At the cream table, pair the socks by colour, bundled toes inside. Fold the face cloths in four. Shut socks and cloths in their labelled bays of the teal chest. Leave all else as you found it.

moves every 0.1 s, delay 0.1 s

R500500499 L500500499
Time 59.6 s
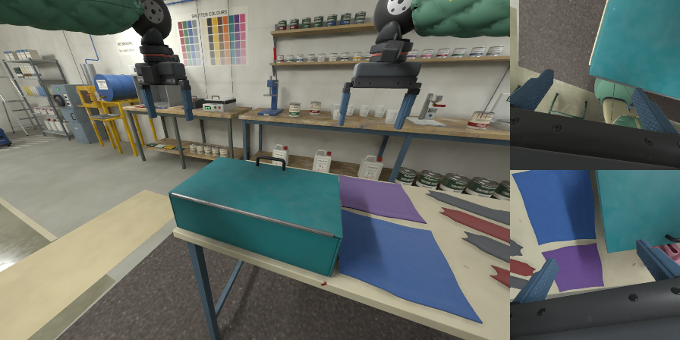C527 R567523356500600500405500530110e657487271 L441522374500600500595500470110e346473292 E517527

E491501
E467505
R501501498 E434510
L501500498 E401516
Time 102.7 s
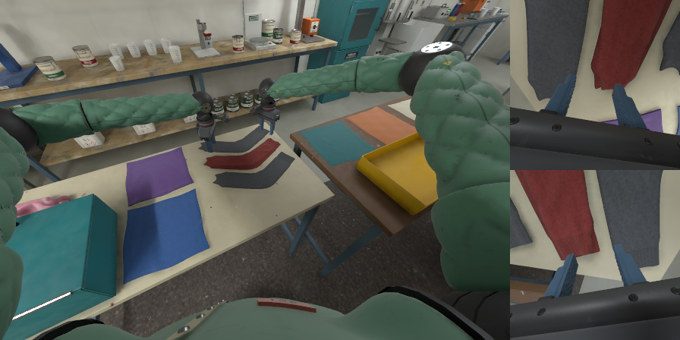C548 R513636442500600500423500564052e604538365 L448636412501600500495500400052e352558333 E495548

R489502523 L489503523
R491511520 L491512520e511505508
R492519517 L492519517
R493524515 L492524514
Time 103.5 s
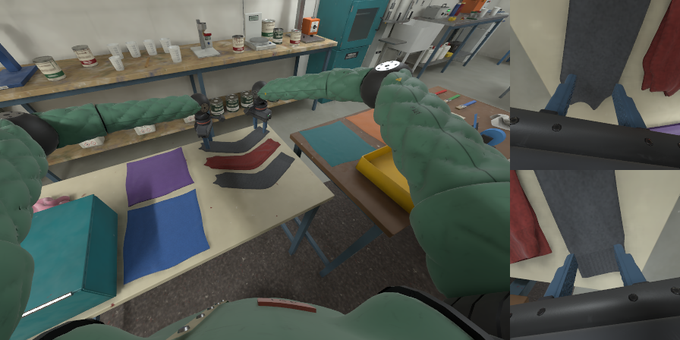C548 R506647457500600500423500564052e587549370 L440648427500600500495500400052e358564336 E495548

hold
hold
hold
hold
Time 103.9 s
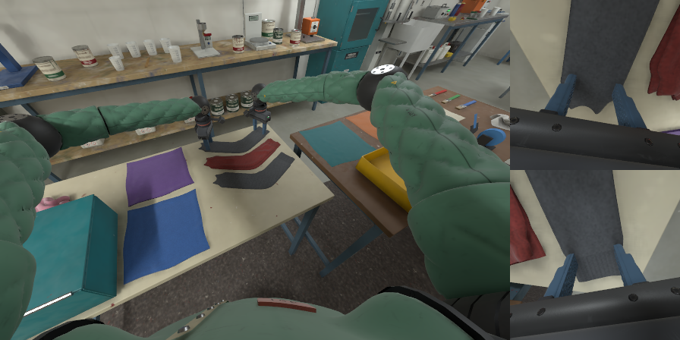C548 R505649458500600500423500564052e586551370 L440650428500600500495500400052e358566336 E495548

hold
L501500499
L502499499
hold
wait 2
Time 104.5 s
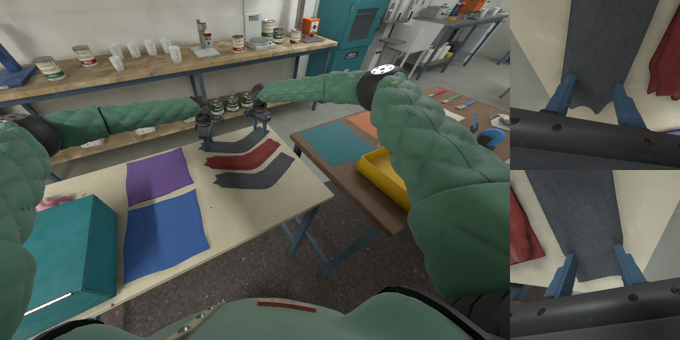C548 R505649458500600500423500564052e586551370 L440649428500600500495500400052e358566336 E495548

R500501499 L500501499
R500502499 L501502499
R500503499 L501503499
R501504499 L501504499
R501504498 L500504499
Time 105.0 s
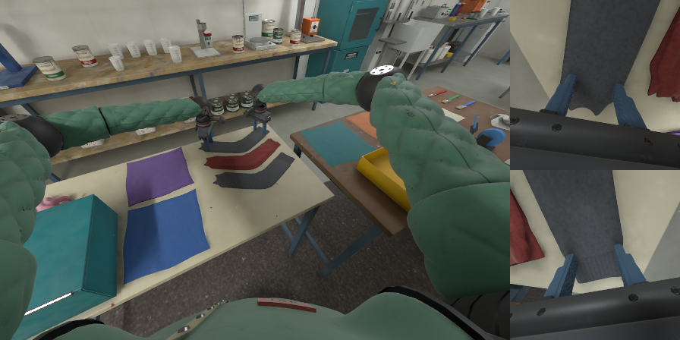C548 R505650458500600500423500564052e586551370 L440650428500600500495500400052e358566336 E495548

R501504499 L500503499
R501503499 L500503499
R500504499 L501503499
R500504499500500500492 L501504499500500501492
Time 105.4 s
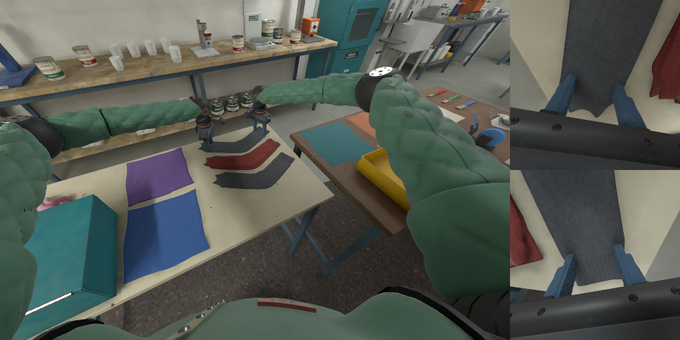C548 R505652458500600500423500564052e586552370 L440652428500600500495500400052e358567336 E495548

R501504499 L501504499
hold
hold
hold
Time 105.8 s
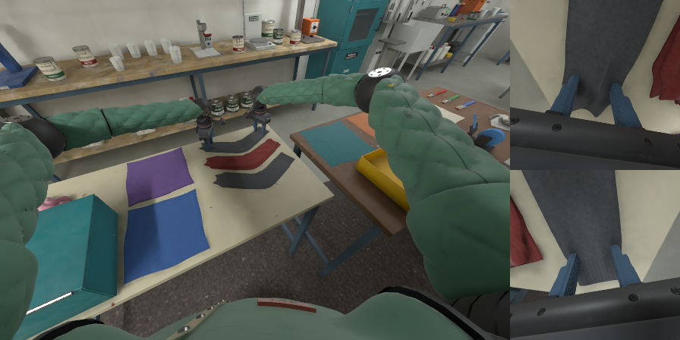C548 R505652459500600500423500564044e585553371 L440652429500600500495500400044e359567337 E495548

hold
R500504499501500500493 L500503499500500500493
hold
R501503498500500500500
hold
R501503499500500500493 L500503499500500500492
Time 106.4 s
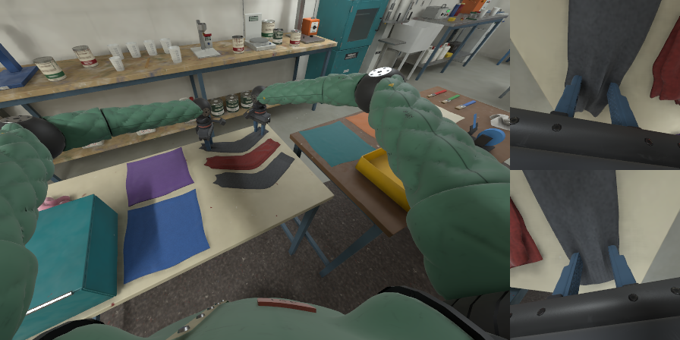C548 R505652459500600501423500564037e585552371 L440652429500600500495500400038e359567337 E495548

hold
hold
hold
R501504499500500500492 L500503499500500500493
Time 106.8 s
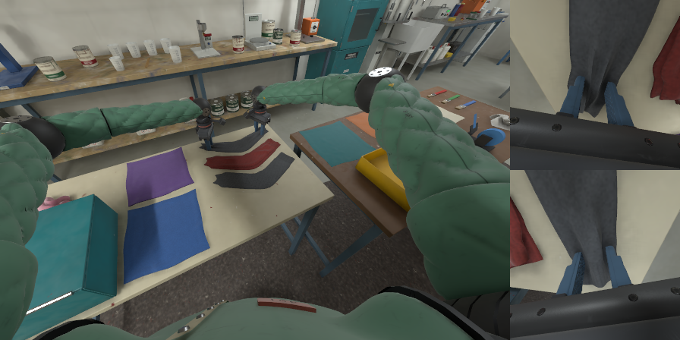C548 R505652459500600500423500564030e585552371 L440652429500600500495500400030e359567337 E495548

hold
hold
R501503499
R501503499500500500493 L501503498499500500493
hold
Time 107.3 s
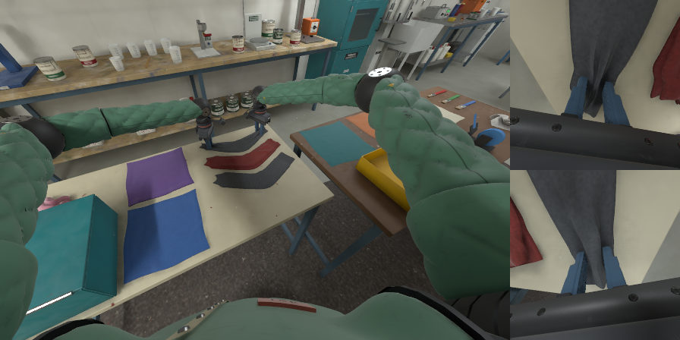C548 R505652459500600500423500564016e585553371 L440652429500600500495500400017e359567337 E495548

hold
L500504499
R501504498500500500493 L500504499500500500493
L500503498
R501503499
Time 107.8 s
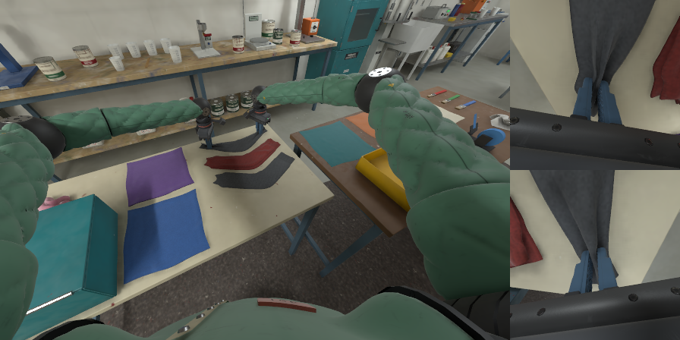C548 R505652459500600500423500564009e585553371 L440652429500600500495500400010e359567337 E495548

hold
R501503499500500500495 L501503499500500501495
R501503499500500500495 L501504499500500501495
hold
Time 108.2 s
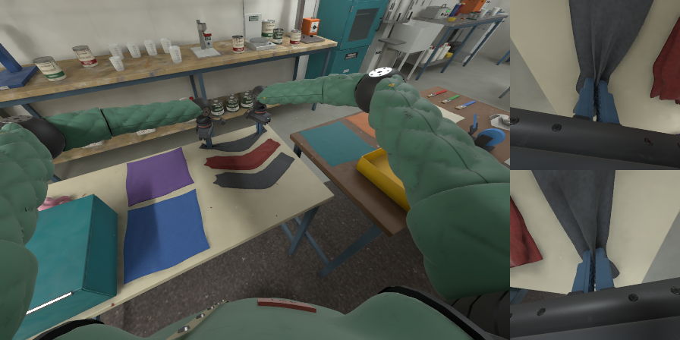C548 R505652459500600500423500564004e585553371 L440652429500600500495500400006e359567337 E495548

L500503498
R500504499
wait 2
R501499498 L501499499
R501495498 L501494498
R501487498500500500490 L501487498
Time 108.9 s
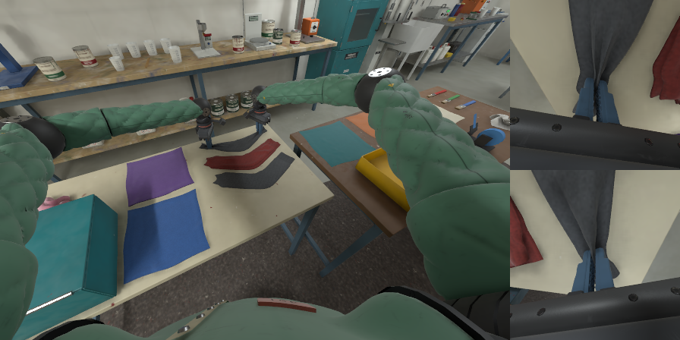C548 R505651458500600500423500564004e585552371 L440652429500600500495500400006e359567337 E495548

R502480497 L501480497
R503475495 L501475495500500499500
R504473494 L502473494
R504471493 L503472493
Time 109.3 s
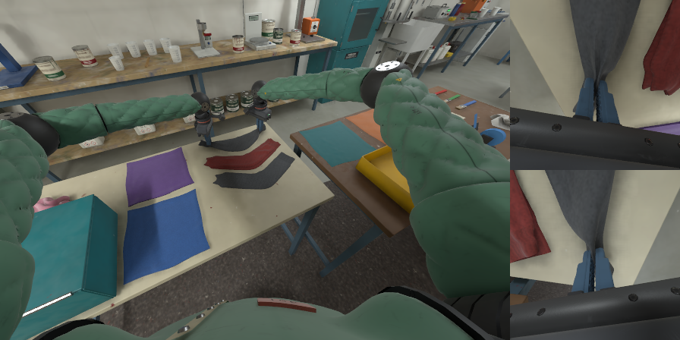C548 R506644457500600500423500564004e588548370 L440644427500600500495500400006e357564335 E495548

R504472492 L505473492
R506471488 L505471489e499487501
R508471484 L507470485e498485500
R509471481 L509472481e496487498
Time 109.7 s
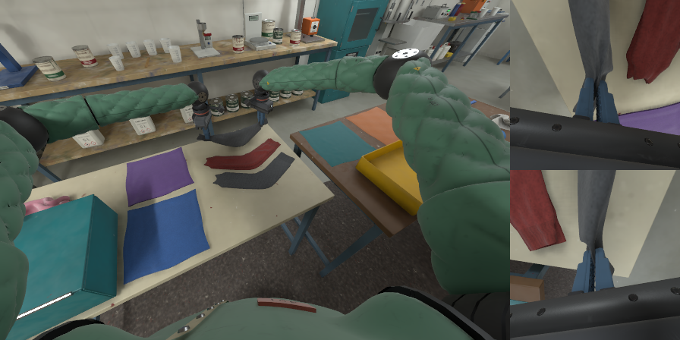C548 R508632454500600500423500564004e594540368 L442632424501600500495500400006e355558334 E495548

R510475480e516484493 L510475480
R511482478 L511482478
R512488477 L511487477
R513495474 L513495474
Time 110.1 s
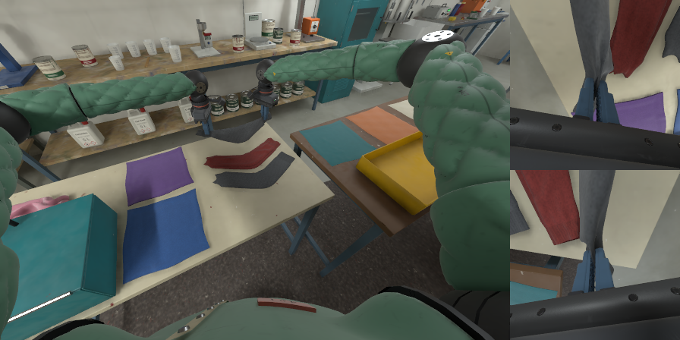C548 R511620446500600501423500564004e603532365 L446620416500600500495500400006e352552333 E495548

R514495472 L514495472
R515496468 L516496468
R517497465 L517497466
R518498464e525494487 L518498464e500499500
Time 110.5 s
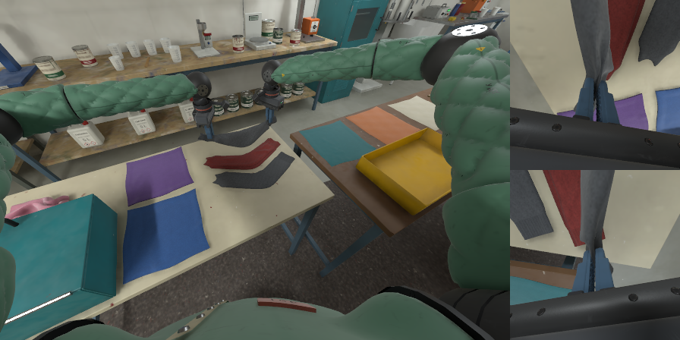C548 R517618434500600500423500564004e614529360 L451618404500600500495500400006e349552331 E495548

R518498464e525495486 L518499464e502498500
R517499465e524496486 L518499465
R517501466e522499487 L517500467
R516501467e523500486 L516500467
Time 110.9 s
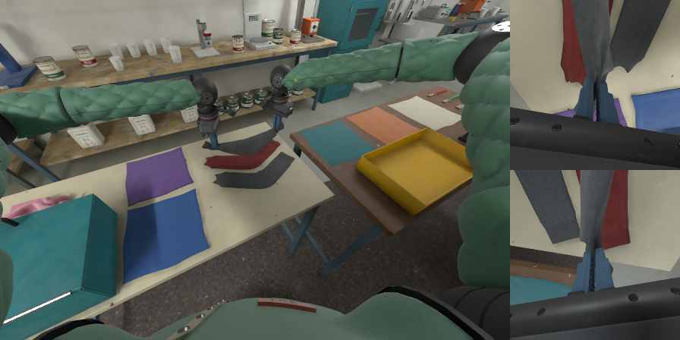C548 R524617419500600501423500564004e626526353 L459617390500600500495500400006e348551330 E495548

R517502467e522500486 L517502466
R517503465e522500485 L517503465
R517504466e521501485 L517503466
R516505467e521503485 L516505467
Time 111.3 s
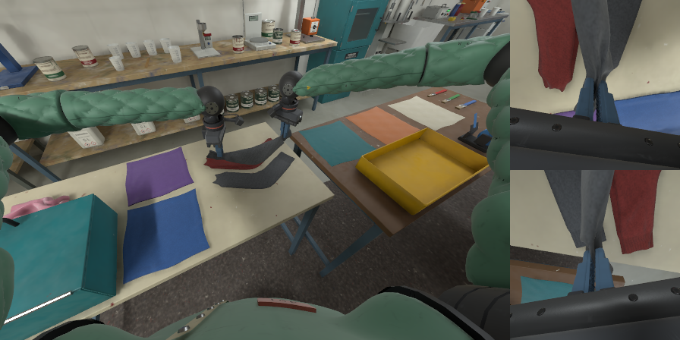C548 R531618406500600501423500564004e636525346 L466618376500600500495500400006e349551331 E495548

R515505470e519503486 L515506469
R513506473e516503488 L513506473
R511507477e513503490 L511507477
R510510480 L509510480
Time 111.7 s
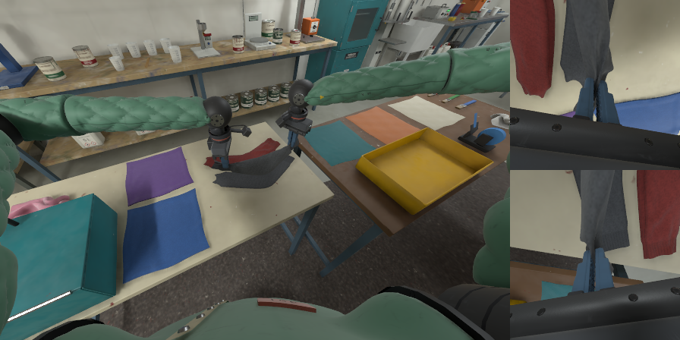C548 R537620393500600500423500564004e645526340 L472619363500600500495500400006e351553333 E495548

R509513482 L509513481
R507515485 L507515485
R505516489 L505516489
R502516494 L502516494
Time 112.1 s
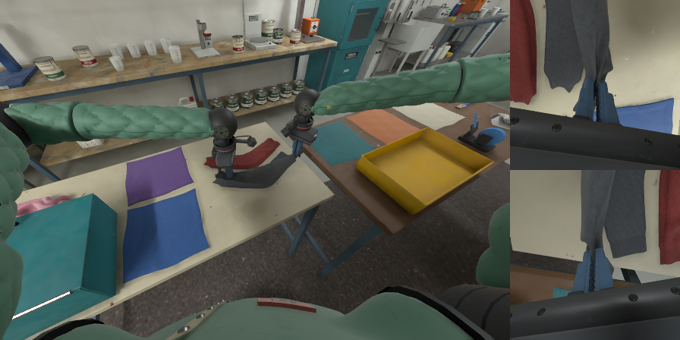C548 R542625386500600500423500564004e649528336 L476624356500600500495500400006e353556334 E495548

R499515500 L499515500
R496514506 L495514506
R493514510 L493514510
R492513512e486504513 L492514512
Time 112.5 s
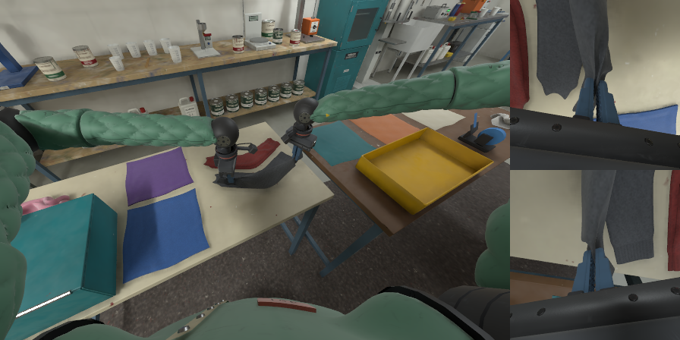C548 R542631386500600500423500564004e649532338 L476630356500600500495500400006e353560334 E495548

R493512512e487504512 L493513512
R493512512e488504511 L493512512
R493512511 L494512511
R493512511 L493513511
